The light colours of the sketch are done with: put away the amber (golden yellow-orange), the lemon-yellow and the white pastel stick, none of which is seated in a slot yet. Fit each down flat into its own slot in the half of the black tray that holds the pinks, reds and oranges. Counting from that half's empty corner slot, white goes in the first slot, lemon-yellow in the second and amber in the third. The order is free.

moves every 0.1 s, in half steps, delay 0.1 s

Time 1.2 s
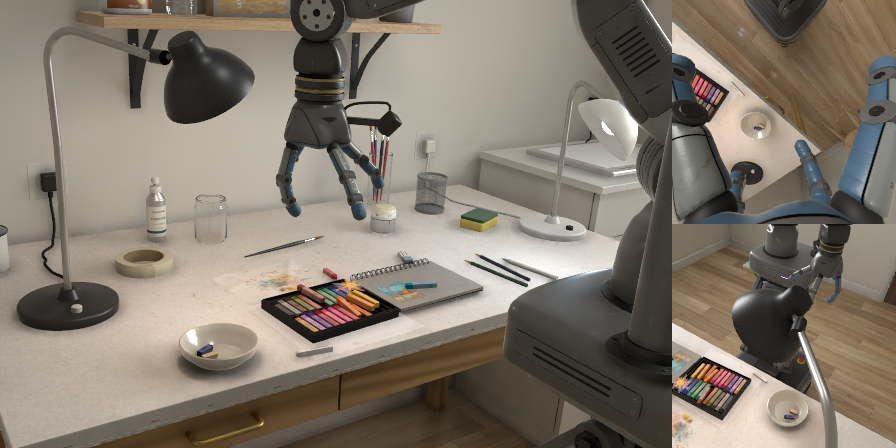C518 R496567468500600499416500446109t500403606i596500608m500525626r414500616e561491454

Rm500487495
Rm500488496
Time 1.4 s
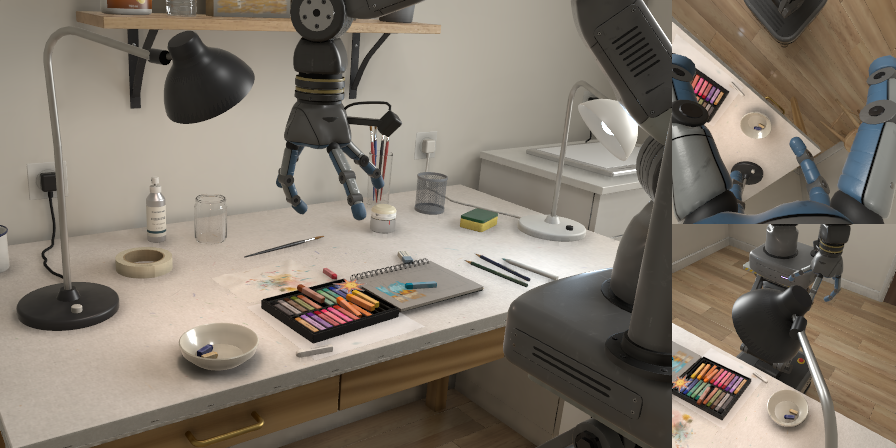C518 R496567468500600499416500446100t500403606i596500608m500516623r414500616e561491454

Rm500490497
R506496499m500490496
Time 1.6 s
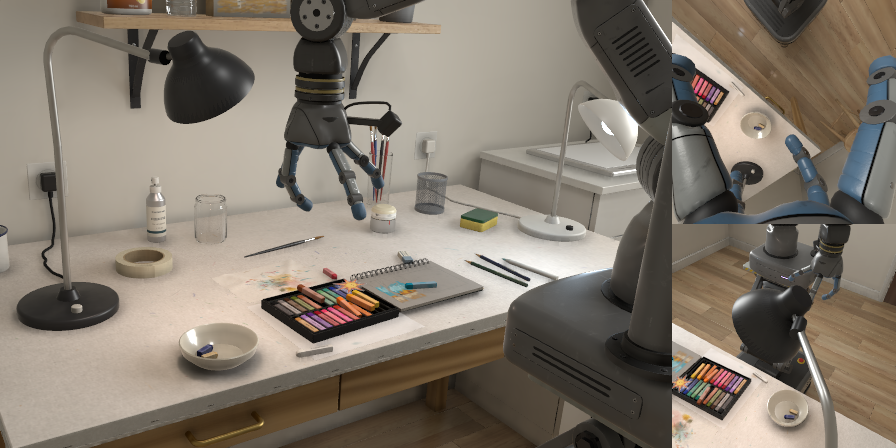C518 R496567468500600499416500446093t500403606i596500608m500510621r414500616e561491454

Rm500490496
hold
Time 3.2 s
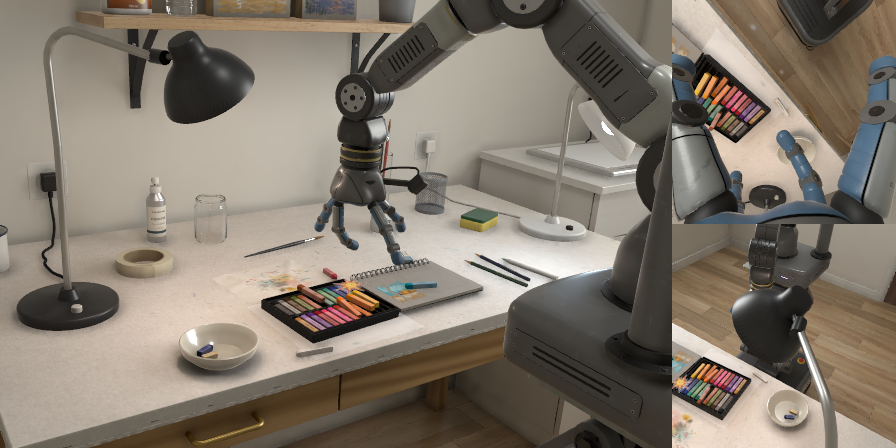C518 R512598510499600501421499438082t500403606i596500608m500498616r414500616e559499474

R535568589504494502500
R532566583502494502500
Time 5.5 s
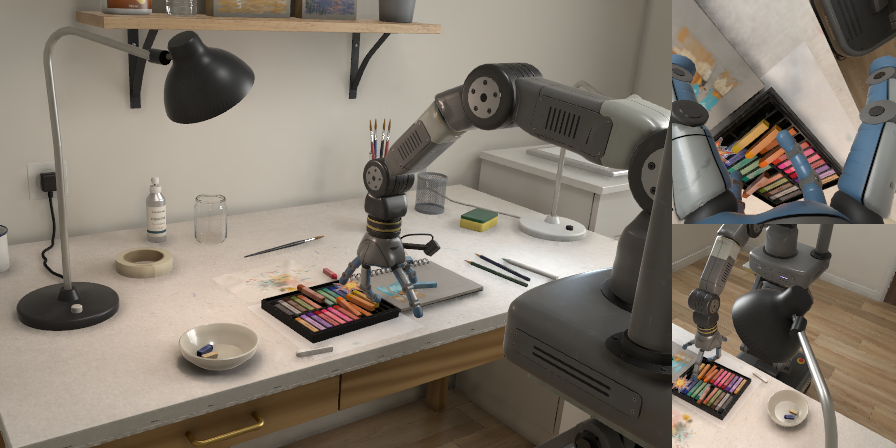C518 R525635544498600502426500433082t500403606i596500608m500498616r414500616e560535500

R502512500
R502506500
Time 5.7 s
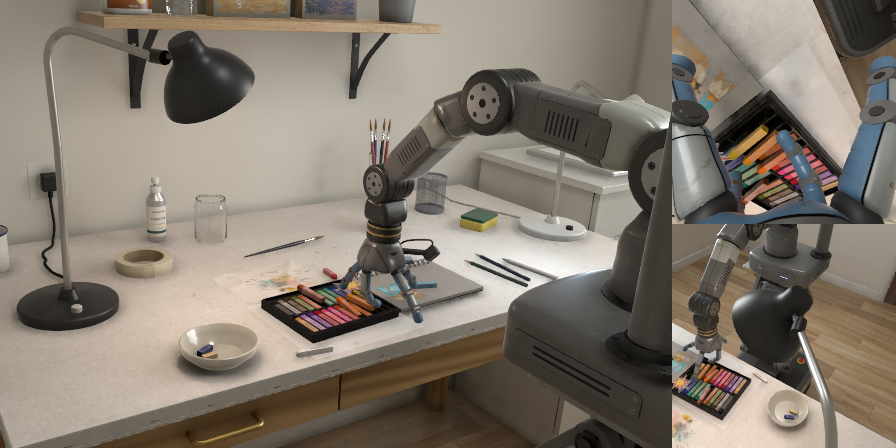C518 R526637544498600502426500432082t500403606i596500608m500498616r414500616e560537500

hold
hold
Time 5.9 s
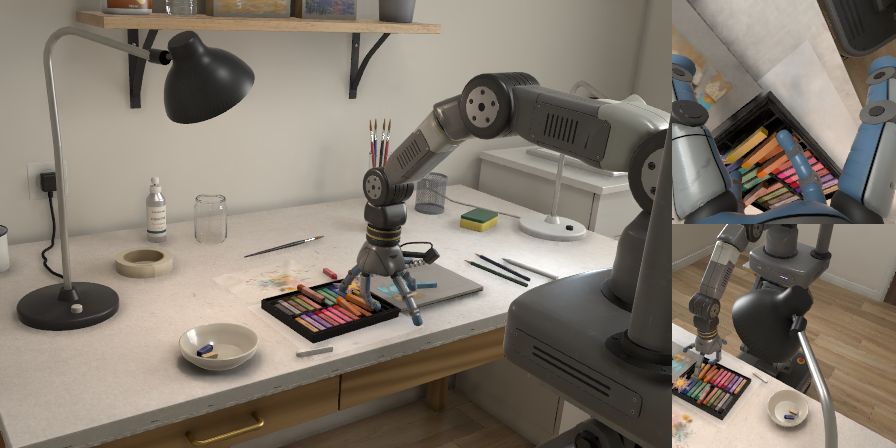C518 R526638544498600502426500432082t500403606i596500608m500498616r414500616e560538500

R502498498
hold
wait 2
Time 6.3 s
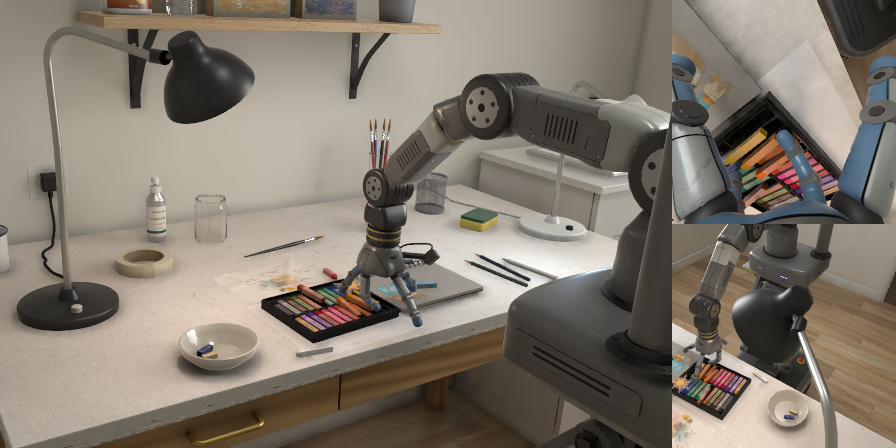C518 R526638544498600502426500432082t500403606i596500608m500498616r414500616e560538500

Rr510500505
hold
Rr509500505
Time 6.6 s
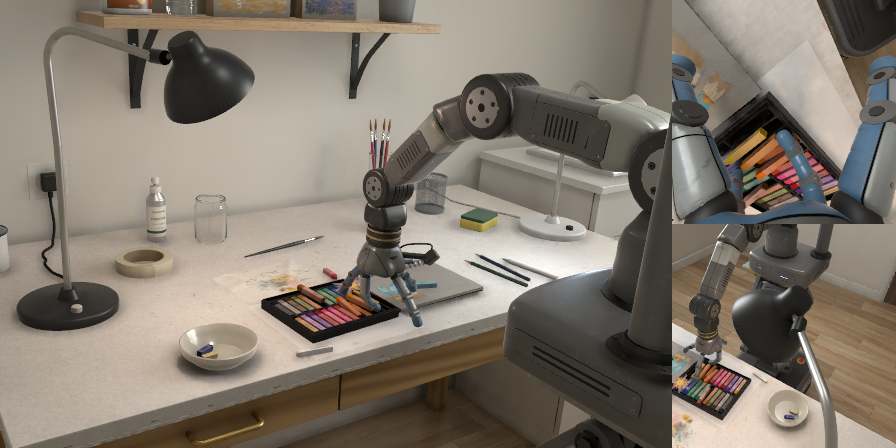C518 R526638544498600502426500432082t500403606i596500608m500498616r419500619e560538500

Rr506500503
Rr506500503
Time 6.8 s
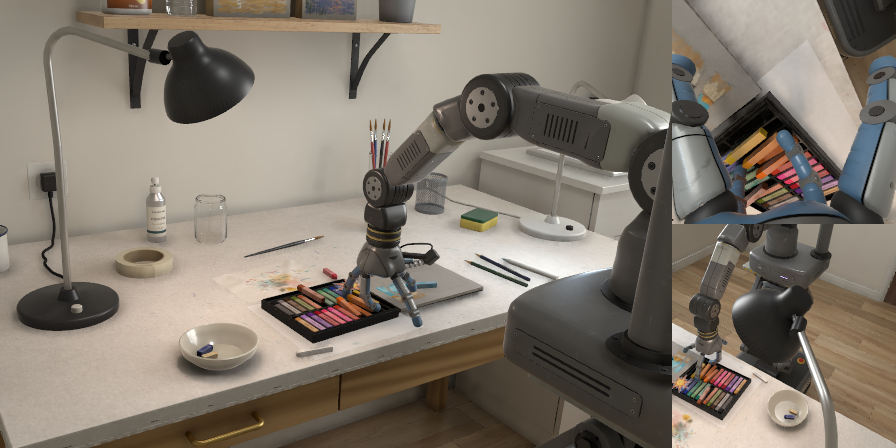C518 R526638544498600502426500432082t500403606i596500608m500498616r422500621e560538500

Rm500499499r507500503
hold
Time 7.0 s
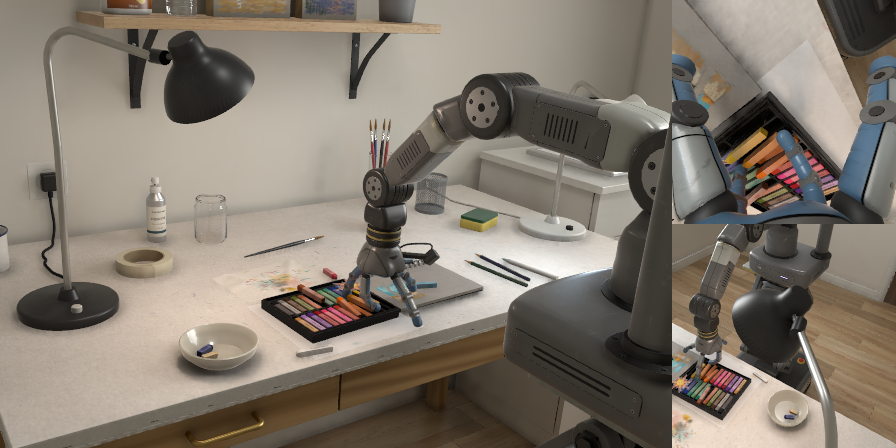C518 R525638544498600502426500432082t500403606i596500608m500498616r424500621e560538500

R502498500
hold
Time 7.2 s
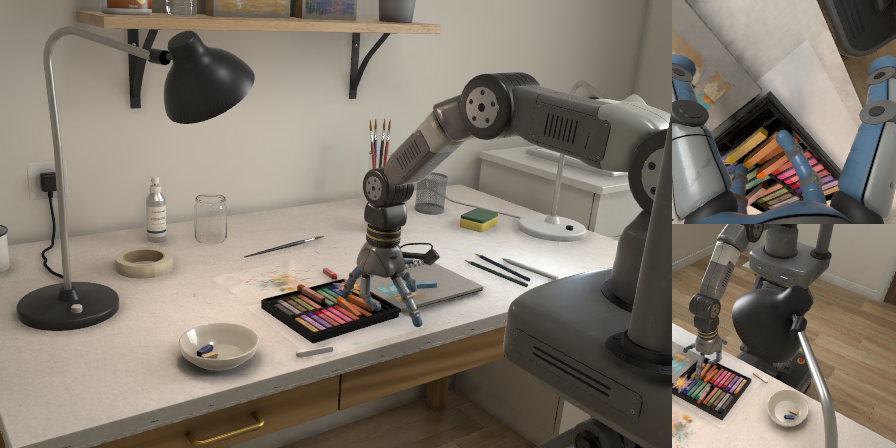C518 R525638544498600502426500432081t500403606i596500608m500498616r424500622e560538500

hold
hold
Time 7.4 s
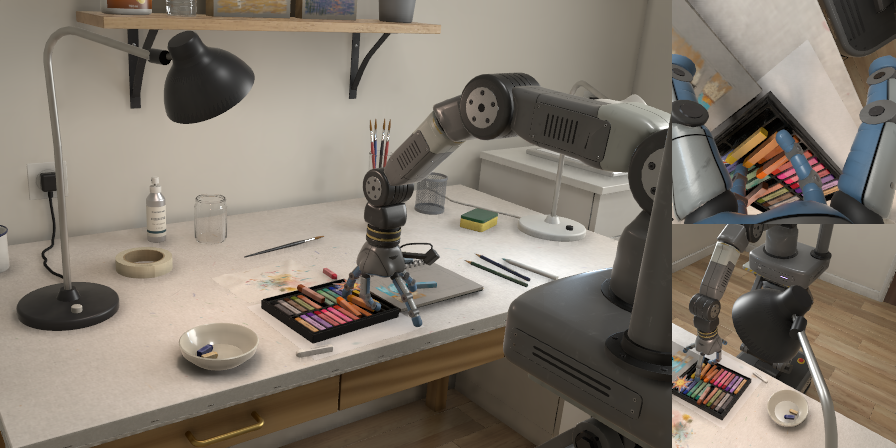C518 R525638544498600502426500432081t500403606i596500608m500497616r424500622e560538500

R500494498504510504500
R498492498509518509500
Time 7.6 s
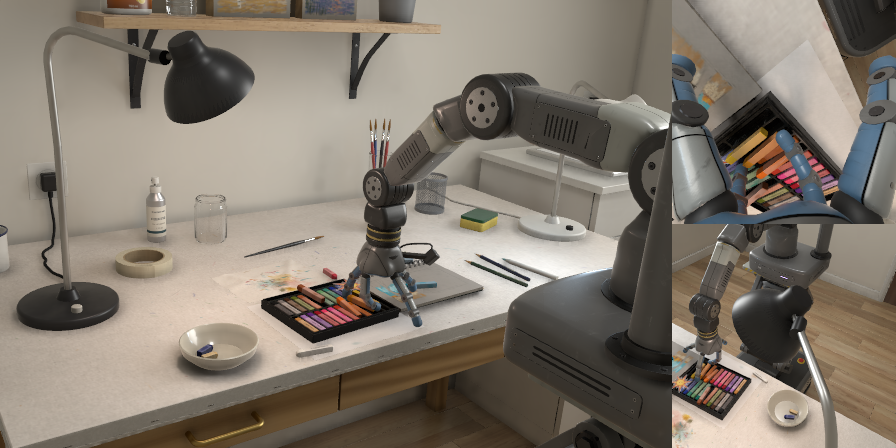C518 R525638544497600502426500433081t500403606i596500608m500497616r424500622e560538500

R496494498511520511500
R496500498511518509500
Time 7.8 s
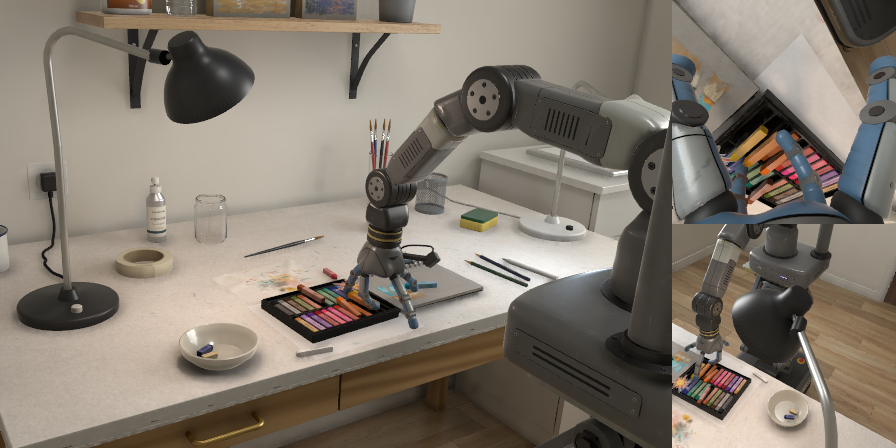C518 R525637544494600507421499439081t500403606i596500608m500497615r424500622e560535499

R498500498507510505500
hold
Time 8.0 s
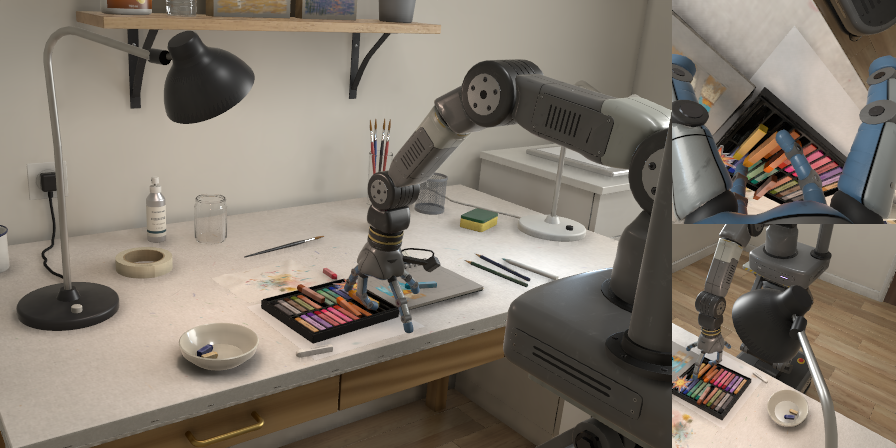C518 R524638544492599511417499444081t500403606i596500608m500497615r424500622e559533499

hold
hold
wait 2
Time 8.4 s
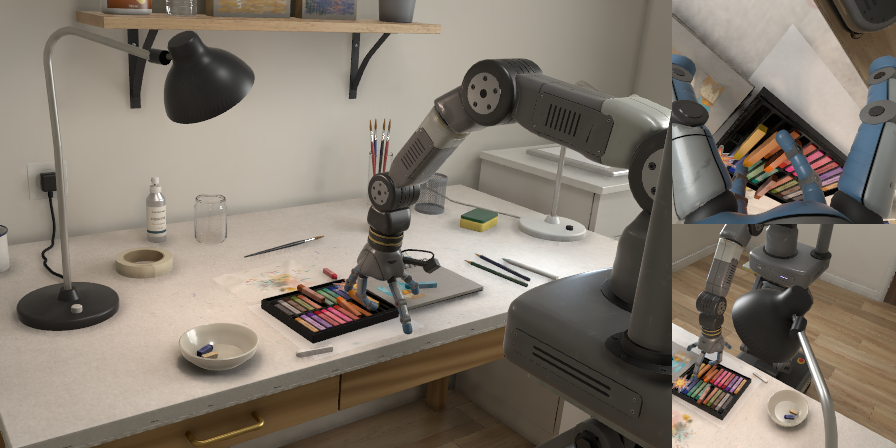C518 R524638544492599511417499444081t500403606i596500608m500497615r424500622e559533499

hold
R504498500498498504500
R504500502497494508500
R504502502
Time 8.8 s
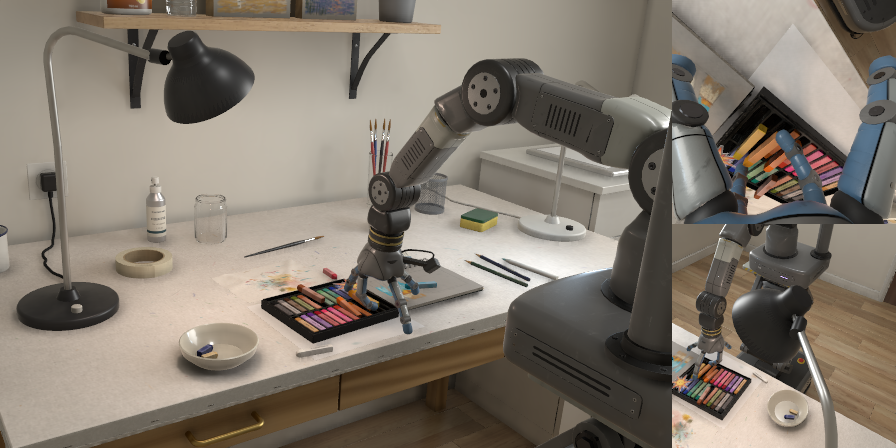C518 R524638544491599510418498444081t500403606i596500608m500497615r424500622e560533499

R504502500
R500502498
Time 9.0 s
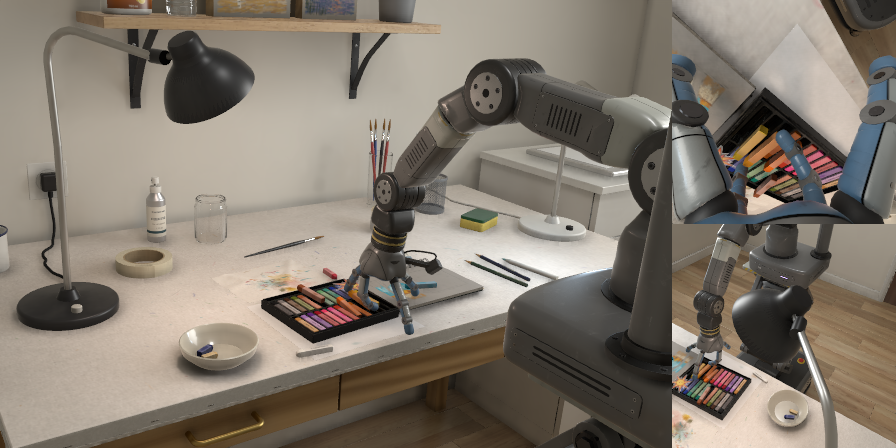C518 R524638544488599509419496442081t500403606i596500608m500497615r424500622e560533500

R498502496
hold
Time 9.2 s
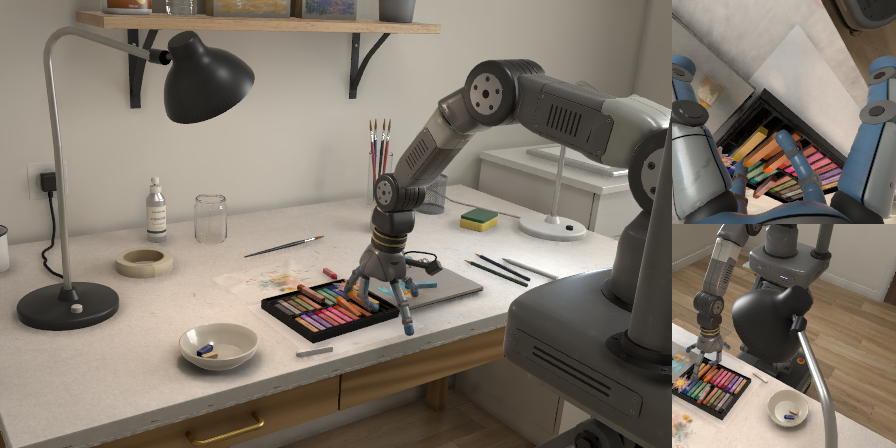C518 R524639544488599509419496442080t500403606i596500608m500497615r424500622e560533500

R504500500
hold
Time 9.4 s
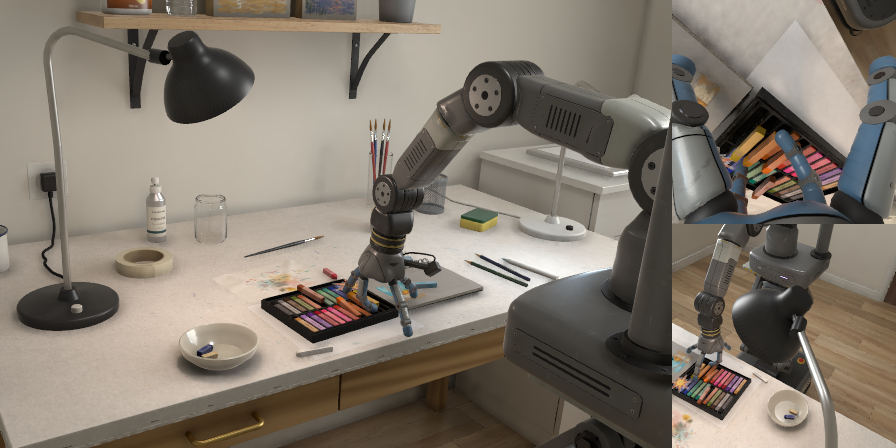C518 R524639544488599509419496442080t500403606i596500608m500497615r424500622e560534500

hold
hold
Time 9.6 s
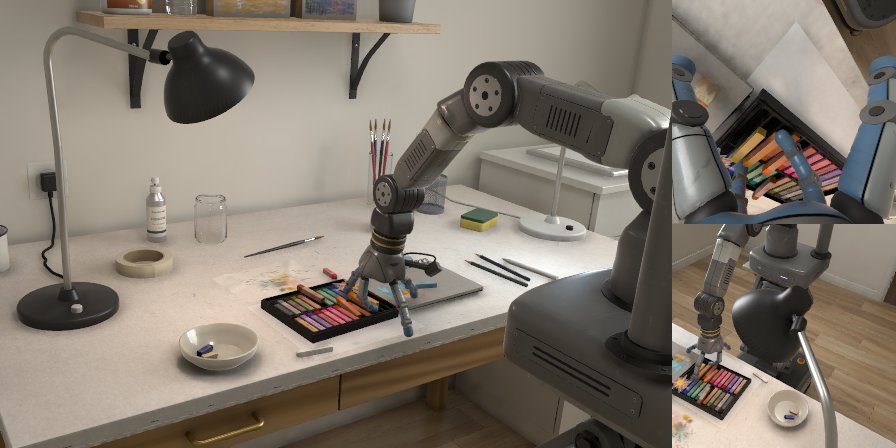C518 R524639544488599509419496442080t500403606i596500608m500497615r424500622e560534500

Rm500503502r491500495
Rm500504504r490500495
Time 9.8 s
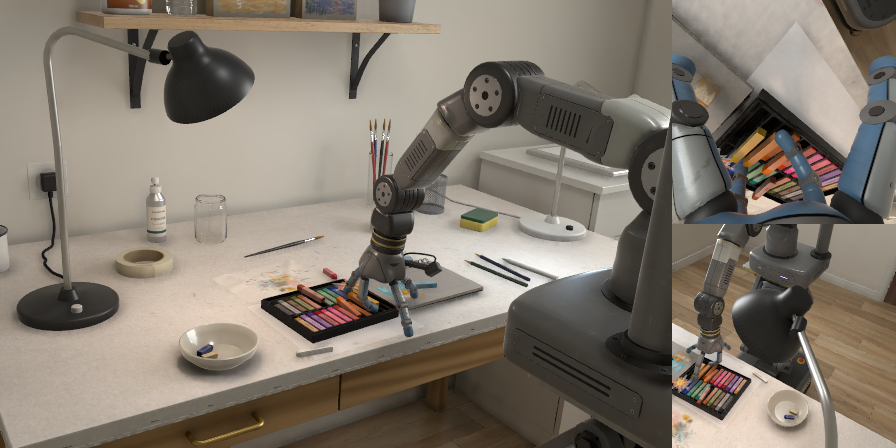C518 R524639544488599509419496442080t500403606i596500608m500497615r424500622e560534500

Rm500504504r490500495
Rm500501501r495500497
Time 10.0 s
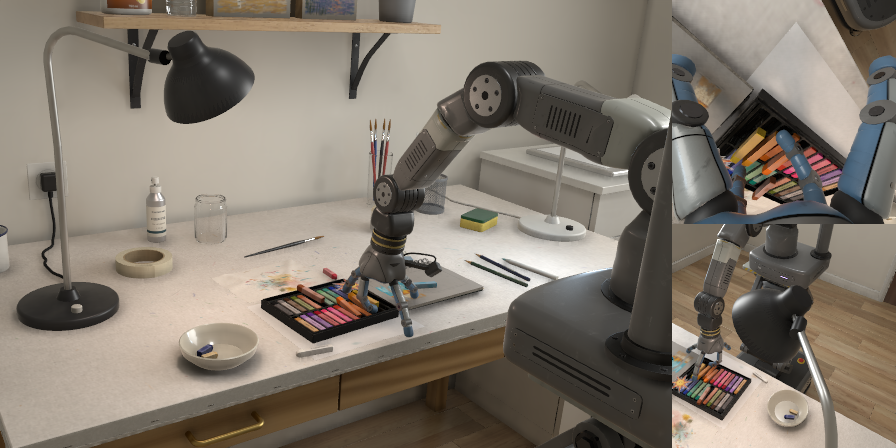C518 R524639544488599509419496442082t500403606i596500608m500499617r419500619e560534500

Rm500499498r500500499
Rm500498497r501500500
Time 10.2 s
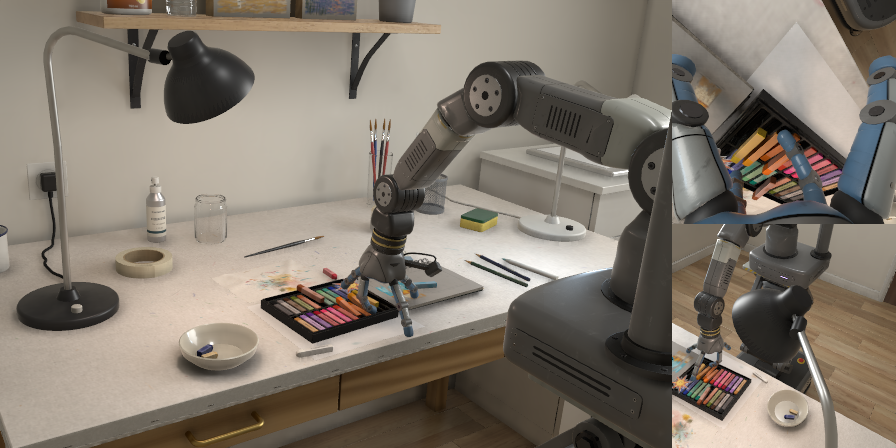C518 R524639544488599509419496442082t500403606i596500608m500499617r415500617e560534500

Rm500498498r502500501
hold
Rm500500501
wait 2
R502492498491500489500
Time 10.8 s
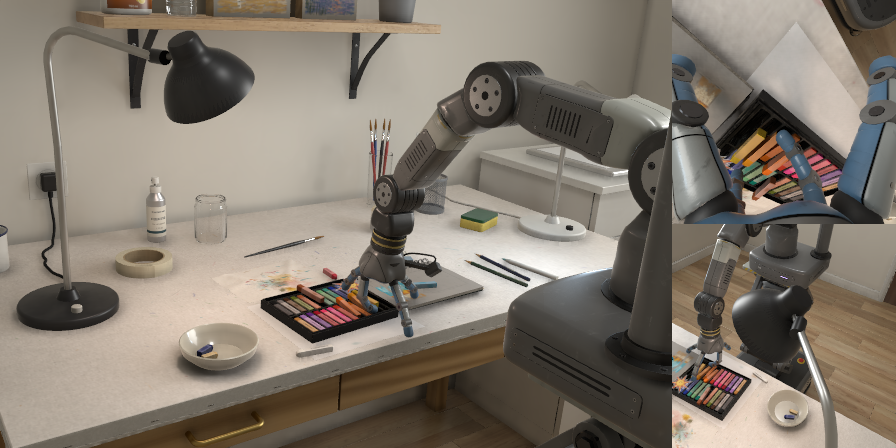C518 R524639544488599509419496442081t500403606i596500608m500498616r416500617e560534500

R504486496482498478500
R509484491484498479500
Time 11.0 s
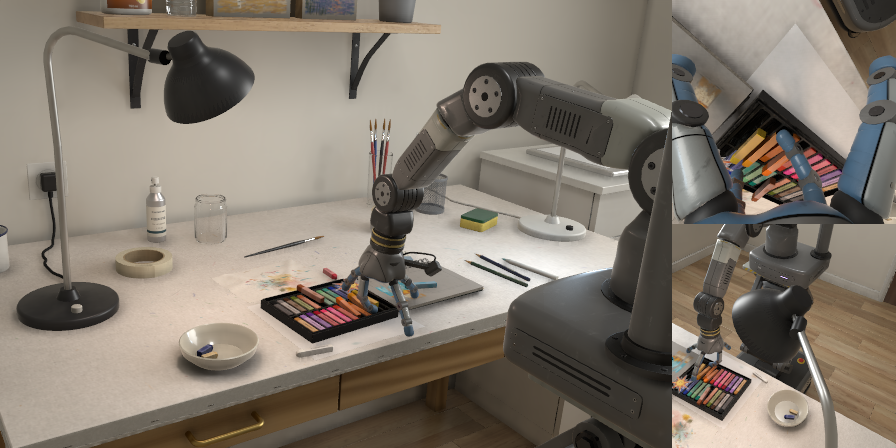C518 R524639544491599507419496442081t500403606i596500608m500498616r416500617e560535500

R513488487489500487500
R515492487493500493500
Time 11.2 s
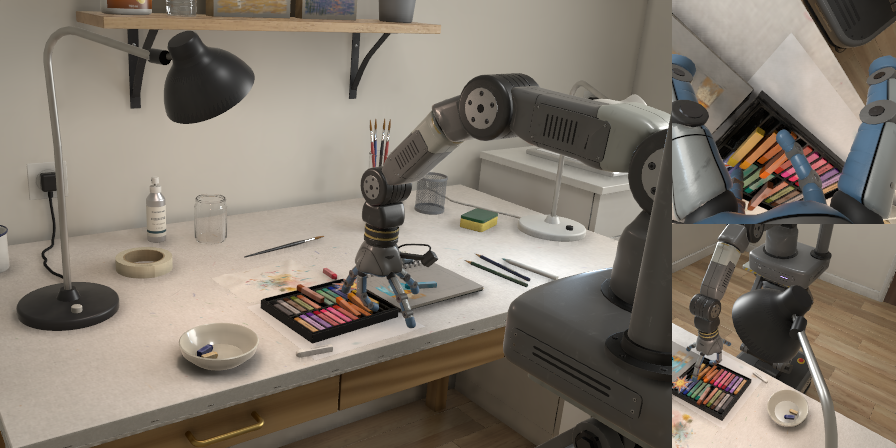C518 R525637543499600500419499441081t500403606i596500608m500498616r416500617e559538500

R513496487496500496500
hold
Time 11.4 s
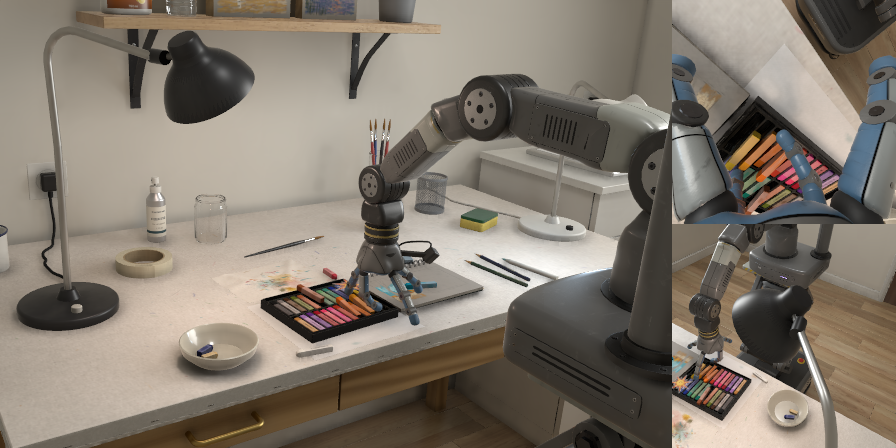C518 R526637542502600497419500441081t500403606i596500608m500498616r416500617e559538499

hold
hold
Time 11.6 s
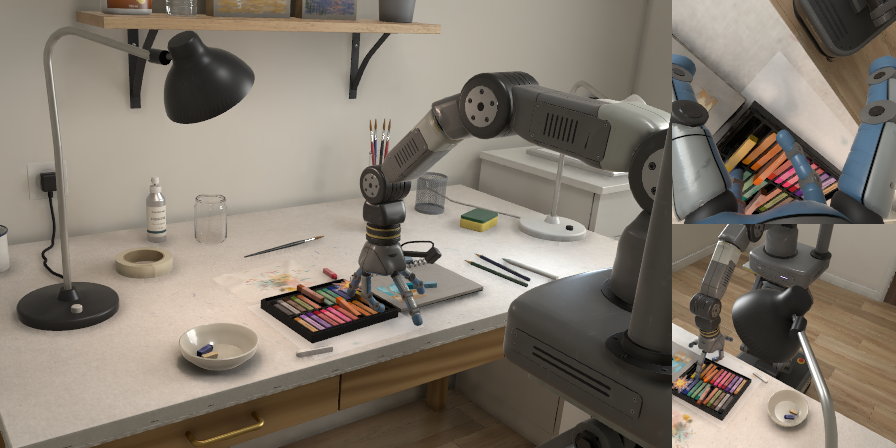C518 R527637541503600496419500441081t500403606i596500608m500498616r416500617e559537499

R502492502502498504500
R505486506507496505500
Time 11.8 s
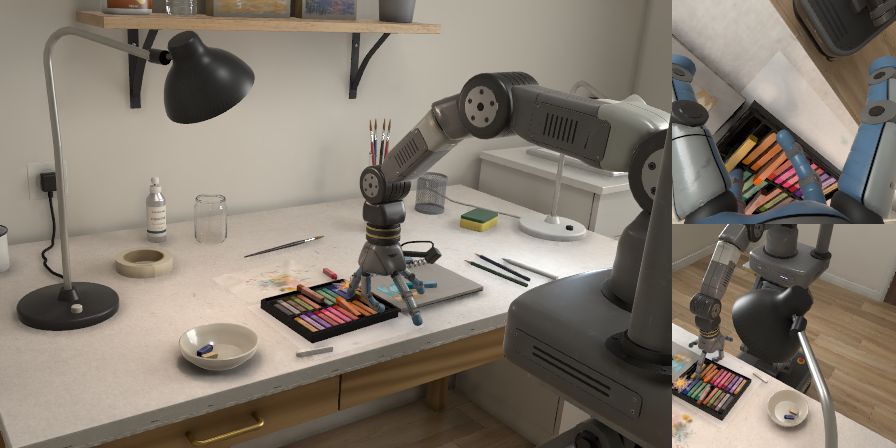C518 R527637541502600496419500441081t500403606i596500608m500498616r416500617e559537499

R504484516509494507500
R504488526509494507500
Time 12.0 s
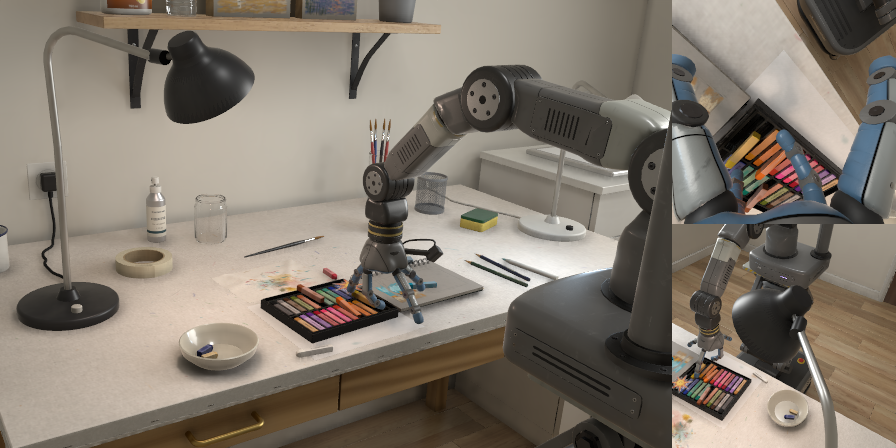C518 R527635542500600499420500440081t500403606i596500608m500498616r416500617e559535499

R505494530507496507500
R504502526507496505500
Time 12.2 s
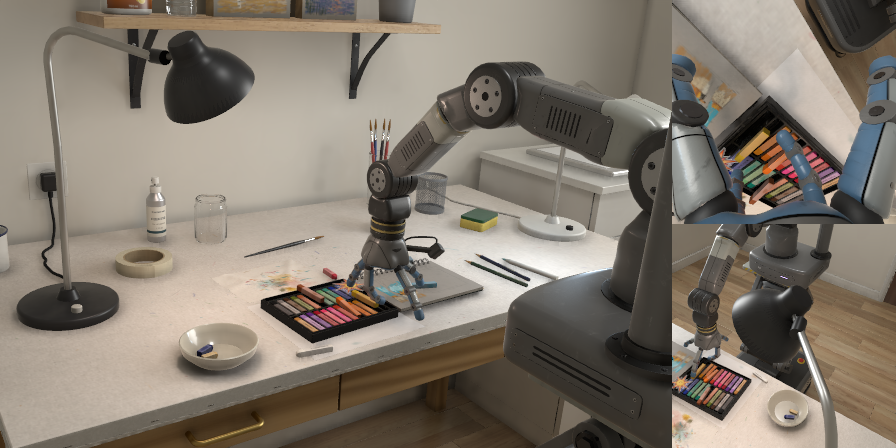C518 R527634545498600502422499438081t500403606i596500608m500498616r416500617e560534500

R503510514
R502514504
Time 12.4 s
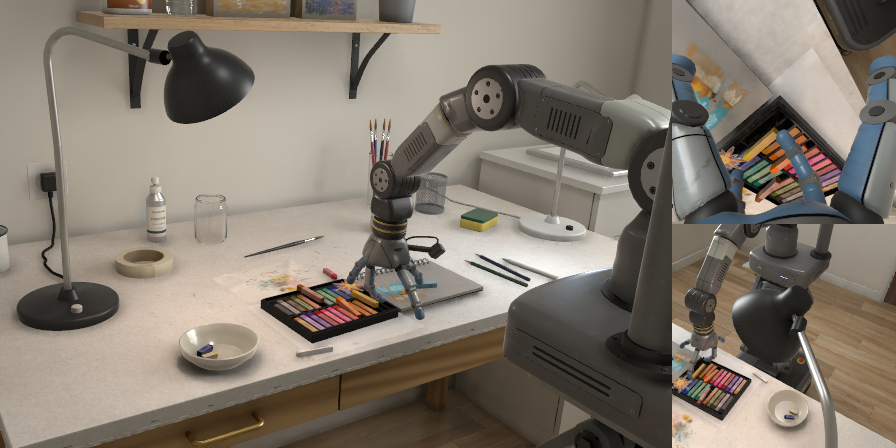C518 R528635547496600504422499437081t500403606i596500608m500498616r416500617e561535501

R502514500
R502510500
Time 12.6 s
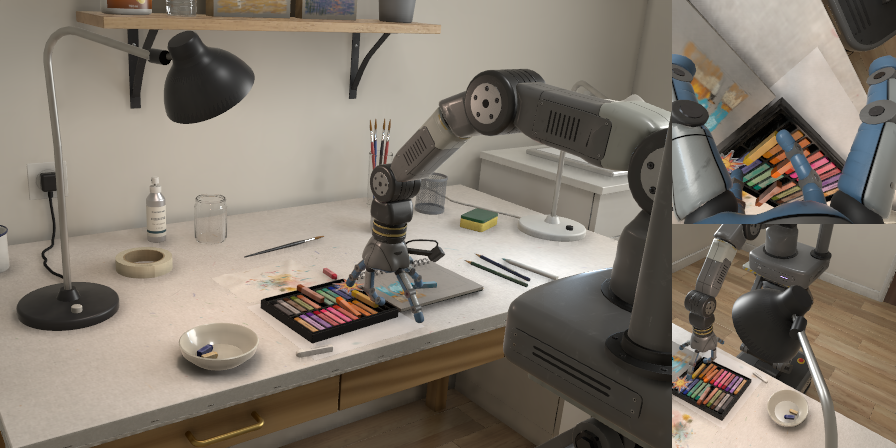C518 R528637548496600504422500437081t500403606i596500608m500498616r416500617e561536501

hold
hold
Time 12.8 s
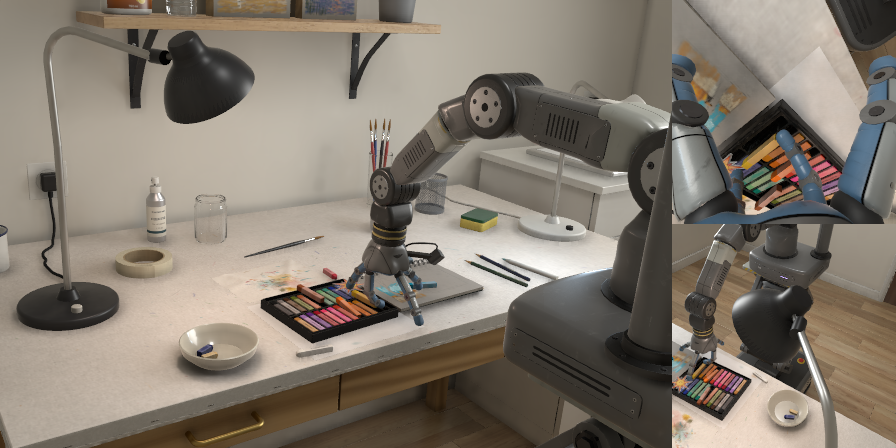C518 R528638548496600504422500437081t500403606i596500608m500498616r416500617e561538501

hold
Rr510500505
hold
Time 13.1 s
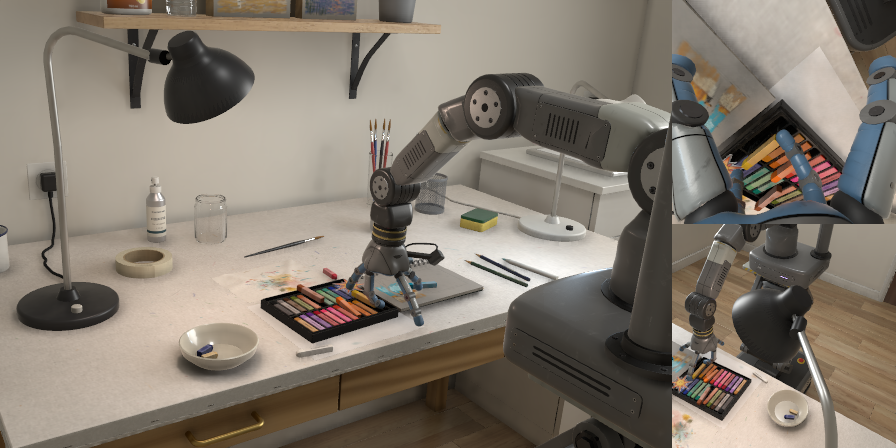C518 R528638548496600504422500437081t500403606i596500608m500498616r417500618e561538501

Rr509500504
Rr506500502
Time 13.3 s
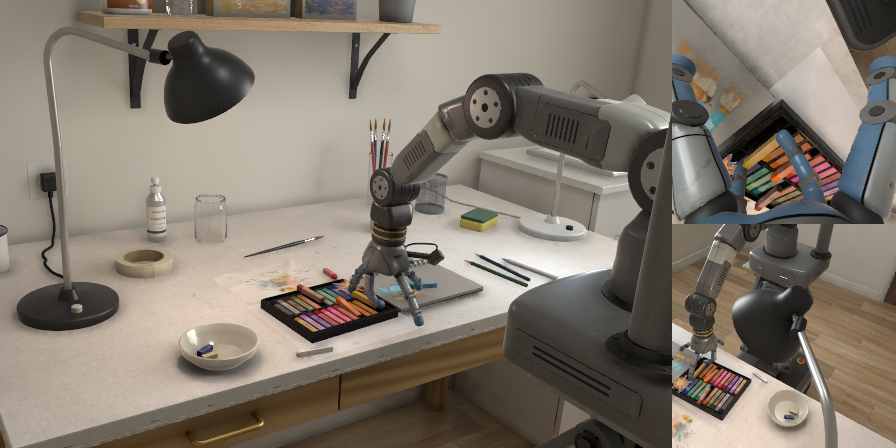C518 R528638548496600504422500437081t500403606i596500608m500498616r424500621e561538501

Rr509500503
Rr510500503
Rm500501499
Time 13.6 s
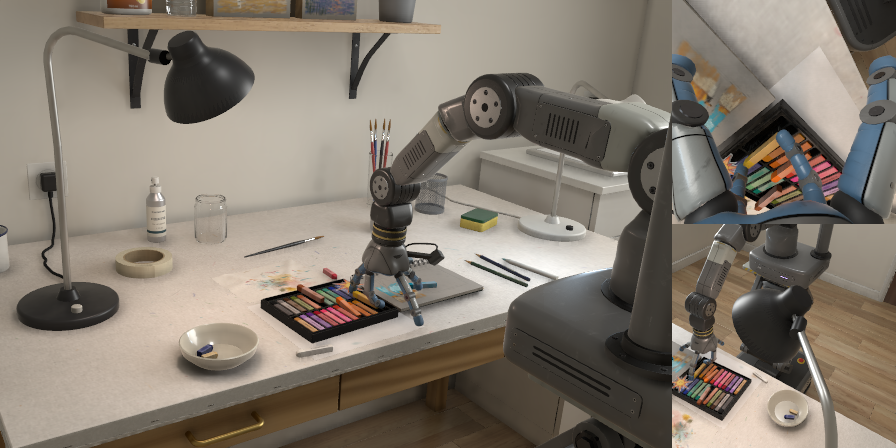C518 R528638548496600504422500437081t500403606i596500608m500498616r425500622e561538501

Rr509500503
Rr508500503
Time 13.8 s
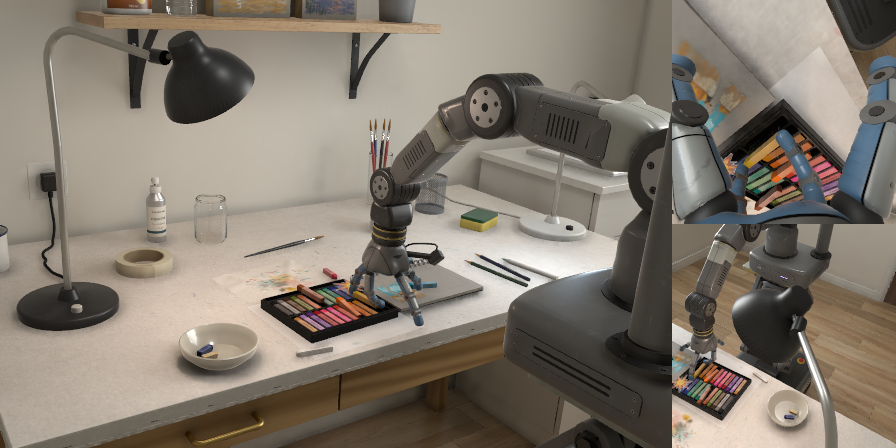C518 R528638548496600504422500437081t500403606i596500608m500498616r426500622e561538501

Rm500501501r507500503
hold
